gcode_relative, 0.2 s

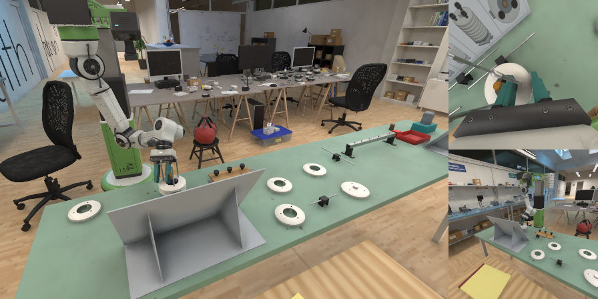R 693 252 84, 63 -17 -76, -35 -93 -8, 34. Base. Camera 1507 280 616, -86 25 -45, 28 96 0

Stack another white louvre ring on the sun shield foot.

G91 G1 X-0.3 Y0.4 Z29.0
